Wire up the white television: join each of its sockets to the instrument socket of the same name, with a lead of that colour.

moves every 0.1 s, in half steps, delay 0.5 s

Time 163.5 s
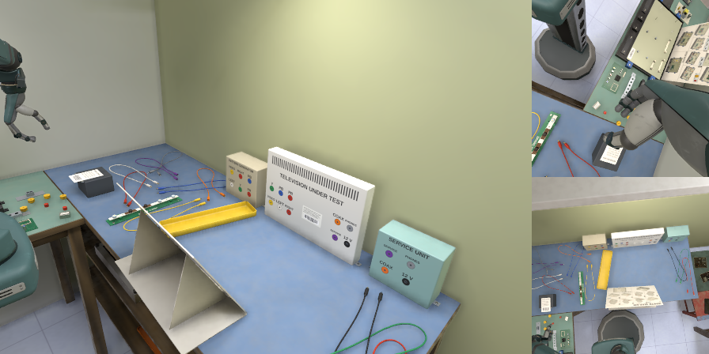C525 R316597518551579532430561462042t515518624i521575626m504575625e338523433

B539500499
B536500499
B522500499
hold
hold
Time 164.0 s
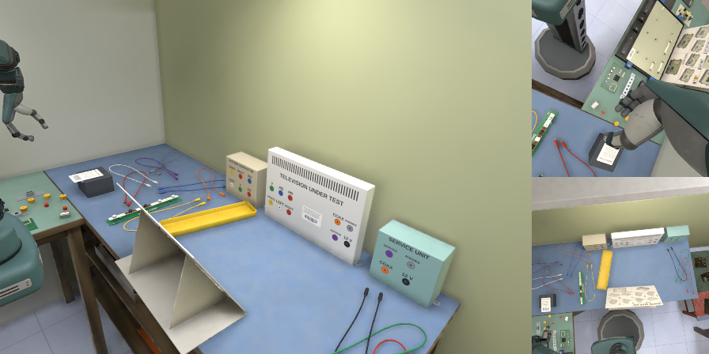C525 R319597523551579533431561462042t515518624i521575626m504575625e343523438

R498498496
hold
hold
hold
hold
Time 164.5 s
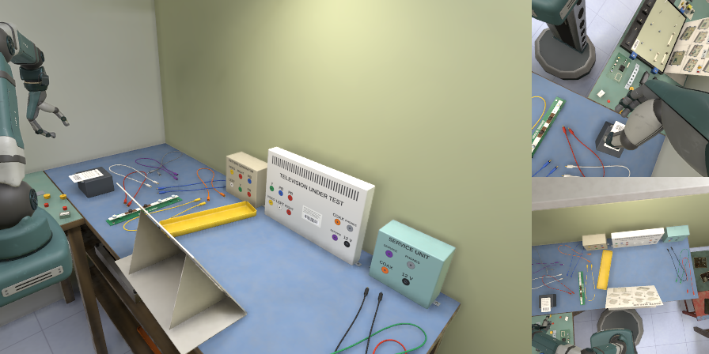C525 R327597530551579533430561462042t515518624i521575626m504575625e350523445

hold
hold
Rt500497501i500505501m500496498
Rt500488502i498515502m500483488
Rt500478500i496521500m501471468
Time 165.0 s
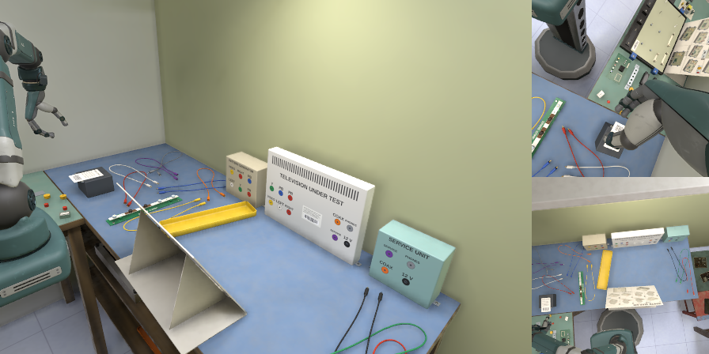C525 R327597530551579533430561462042t515518624i521575626m504575625e350523445

Rt500476498i495524497m502475459
Rt500481497m502487465
Rm501497485
Rm500499494
Rm500500496
hold
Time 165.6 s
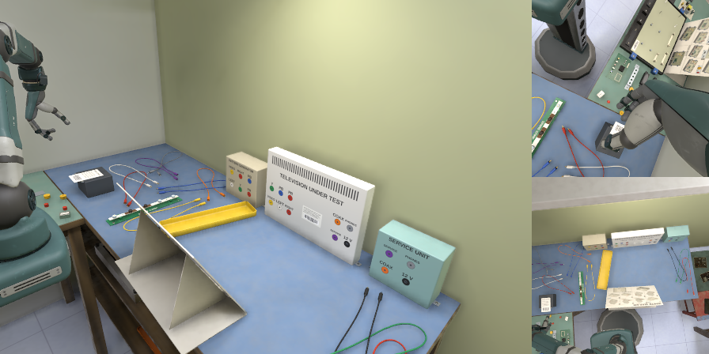C525 R327597530551579533430561462055t515502626i518593627m505550602e350523445

B505500500
B511500500
B511500500
hold
hold
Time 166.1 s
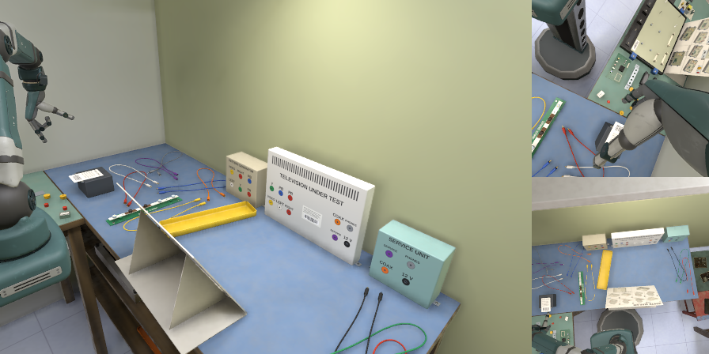C525 R327597530551579533430561462072t515488623i516605624m506543576e350523445

hold
hold
hold
hold
hold
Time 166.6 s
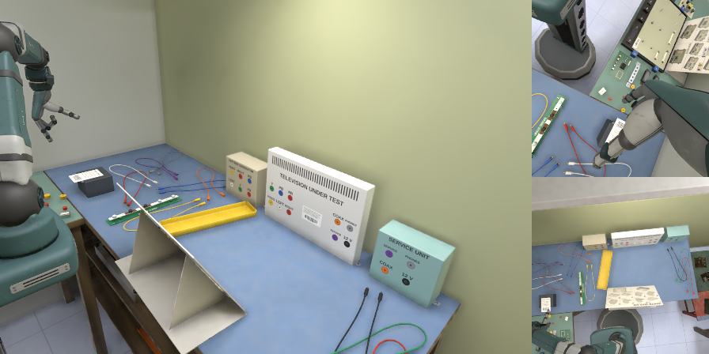C525 R330597533551580533430561462072t515488623i516605624m506543574e352523448

hold
R509506507503510502500t500505501i499493501
R518512516506522502500t500512501i499484499
R524516524508530503500t500514501i500484497
R527518527509534505500t500512497i500486489
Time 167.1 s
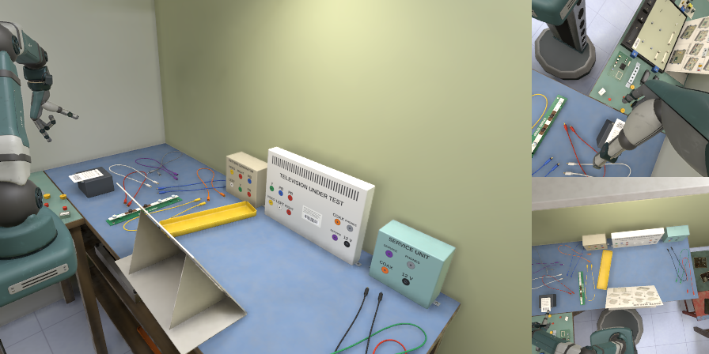C525 R329597533551579533430561462072t515488623i516605624m506543574e352523448

R529520525509534505500t500511492i501487484
R529518525508534506500t501513483i501489487
R527518527509534507500t501510485i502490493
R527518527509532507500t500511490i501491499
R529518525509532507500t501511496i501495500
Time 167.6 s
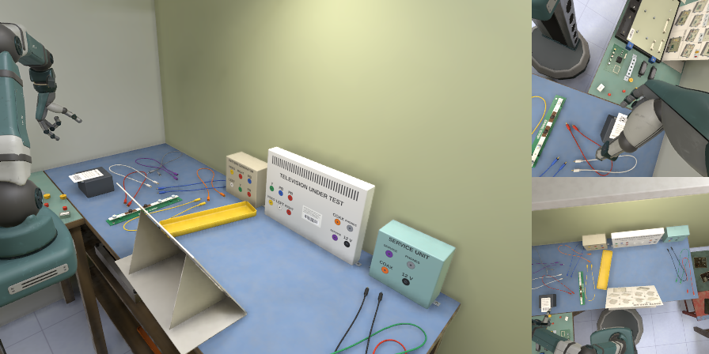C525 R334600536554579527423560477050t515500624i515588622m506543574e354523450

R529518528509534507500t501511499i500495500
R530518526509534507500t500502499i500497498m500500499
R529518525509532507500t500499500i500498500m500501500
R529520525509532507500t500501500m500500501
R530520526508532509500m500500501
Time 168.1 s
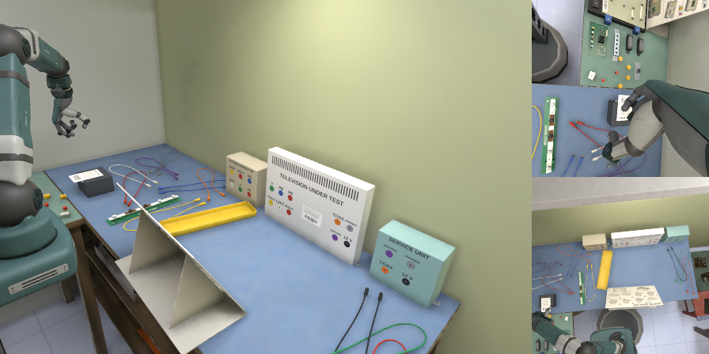C525 R341605543557581515418556508023t516518607i517570608m506543574e356525453

R530520526508534509500i500499500
R529518528510532510500t500506498i501492497m500500498
R530518526511532509500t500502500i500499500m500500499
R530520526510532510500
R530520526510532510500m500500501
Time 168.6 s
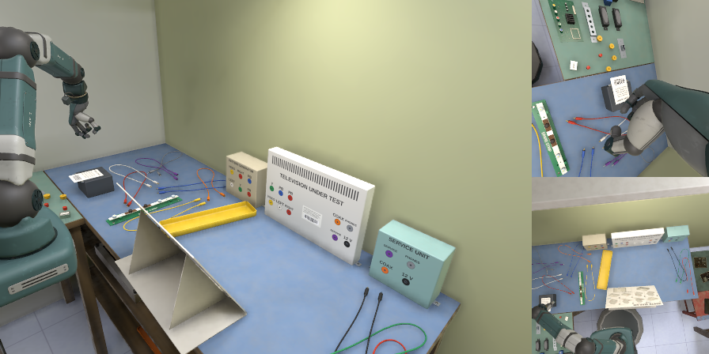C525 R349611550554584504421548539016t517525606i517567608m506544575e359526457

R530520526511532511500
R530520526511532511500i500501500
R530520526511532511500
R530520526511532511500
R530520526510532513500
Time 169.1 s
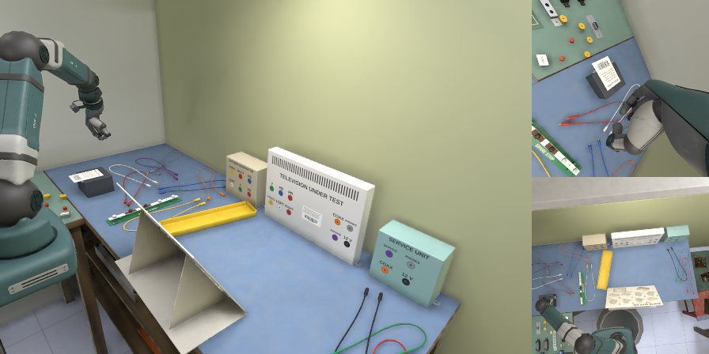C525 R357616557546589496434537565011t517529606i517565608m506543574e362529461

R530520526510530513500
R533520526513530513500
R532520528513530513500
R532520528512530514500
R532522528512530514500
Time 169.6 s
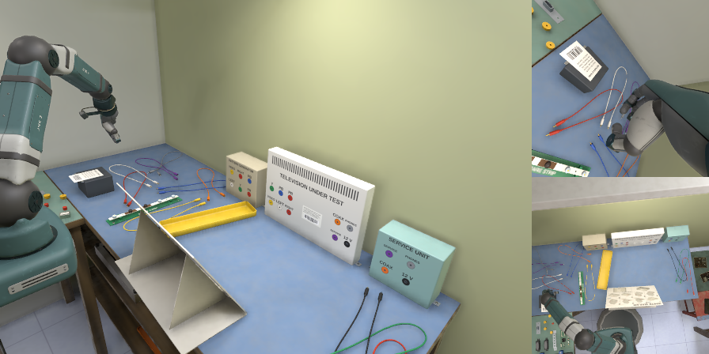C525 R364622564533594492454523586012t517528606i517566608m506543574e365531464

R532520528513530516500
R532520528513530516500
R532522528513528516500
R532522528513528516500
R533522526513528516500
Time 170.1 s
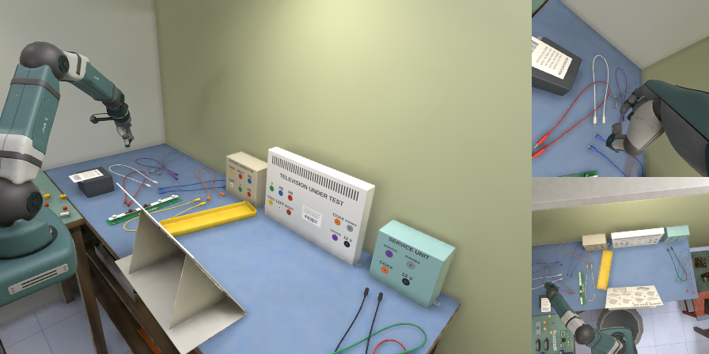C525 R372628572519598494479509597012t517528606i517566608m506543574e369535469

R530520524513526516500
R525516520510520513500
R514508511507512508500
R505504504
hold
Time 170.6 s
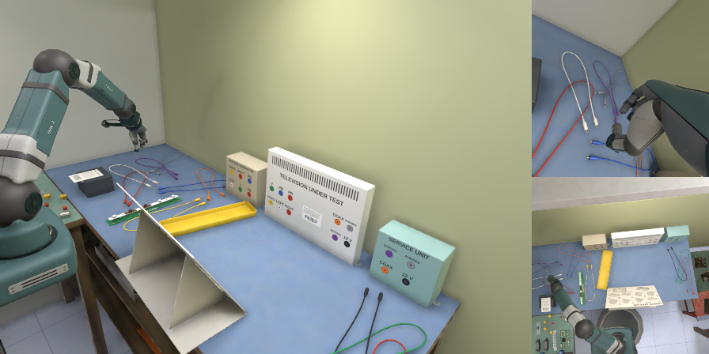C525 R380634580503600503507497600012t517528606i517566608m506543574e372540473

hold
R503516512502508507500
R504534524507518513500
R507546533511524519500
R507550536513526523500
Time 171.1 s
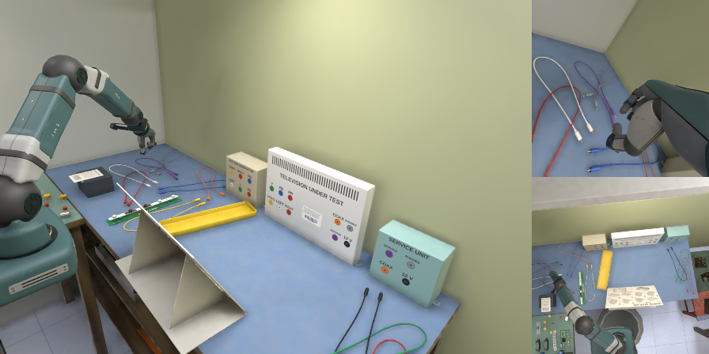C525 R383637584496599510520491598012t517528606i517566608m506543574e374542475

R506552538511526524500
R506552538511526524500
R507552539511526524500
R509554537514524524500
R507554536514524524500
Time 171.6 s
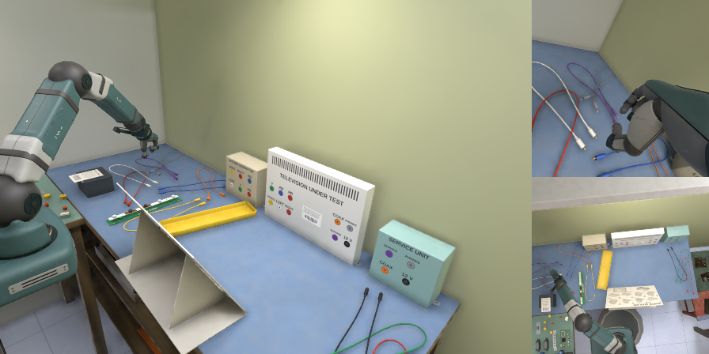C525 R384644590486598516534489593012t517528606i517566608m506543574e375549481

R506554538513524526500
R507554539513524526500
R509556537513522526500
R507556533511520524500
R506550528511518521500
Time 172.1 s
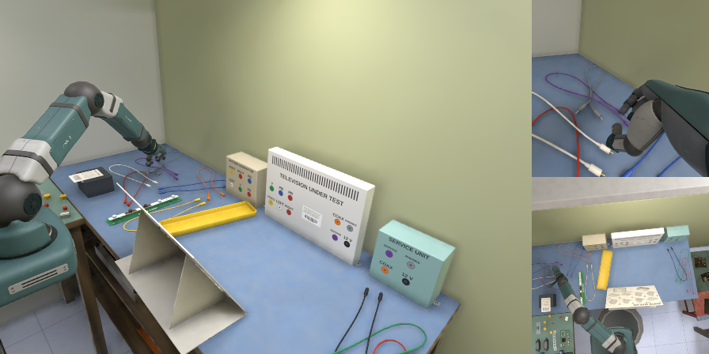C525 R385659601470590532558491581012t517528606i517566608m506543574e377565490

R505530517
R503510505
R501500498502500501500
hold
R500500500500500500500
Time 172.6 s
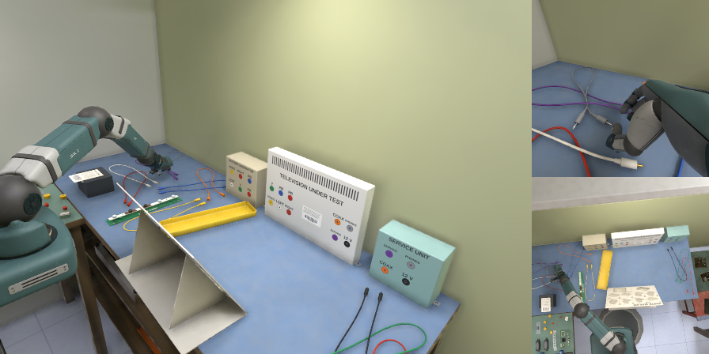C525 R386673612458577548575499566012t517528606i517566608m506543574e378584496

R500500503
R490502515500498500500
R482506529500496500500
R476510537500496500500
R476512537500496500500
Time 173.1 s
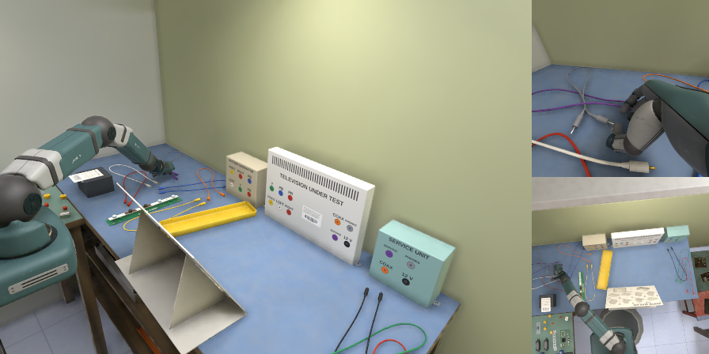C525 R386676613457574551577500564012t517528606i517566608m506543574e378586496

R483514528
R490518515
R495518506
R499516502
R500512500500500500500
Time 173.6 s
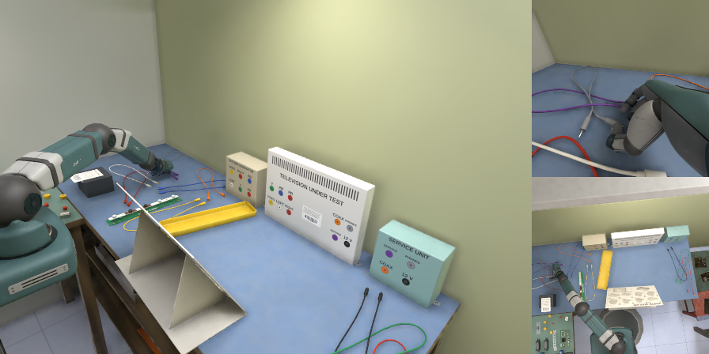C525 R382678620456574550575500566012t517528606i517566608m506543574e376598497

hold
Rt500499500
hold
hold
Rt499500501i499501501
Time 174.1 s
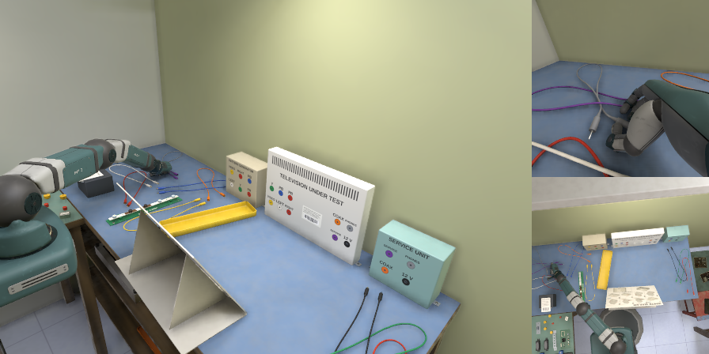C525 R380681623455574550574500567012t517528606i518566607m506543574e375606497

hold
Rm500501501
Ri499502501
Rt499505501i500496501
R498510499t500505500
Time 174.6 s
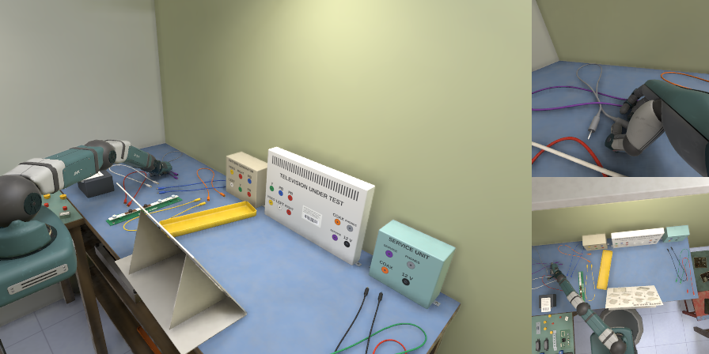C525 R380681623455574550574499567012t518527606i518565607m506543574e375606497

Ri501495500
Rt500499499i501494499
Rt500497500
Ri500495500
Rt500501499i500498499m500500499
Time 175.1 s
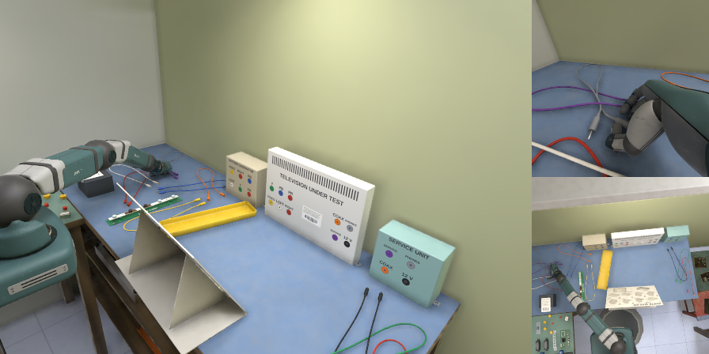C525 R380681623455574550574499567010t518530607i517565608m506544574e375606497

Rt500505498i501495497m500500497
Rt500508497i501493496
Rm500500497
Ri501495498m500500497
Rt500504499i501495499m500500497
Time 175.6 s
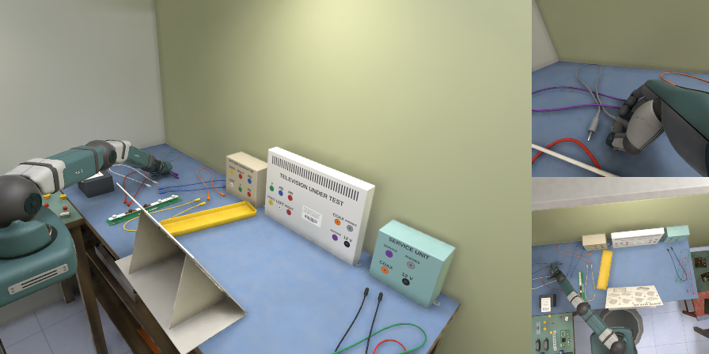C525 R381681623456574550574499567008t518529606i518561608m506544574e375606497

Rt500504499m500500497
Rt500505498i500494498m500500497
Ri501494498m500500497
Rt500505498m500500497
Ri501493498m500500497
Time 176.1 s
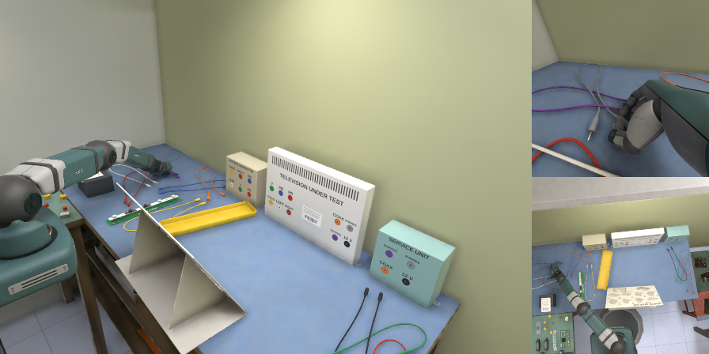C525 R381681623456574550574499567001t518535605i519558606m506544570e375606497

Rm501500497
hold
hold
Rt500506499i501493497m500501499
R495508496
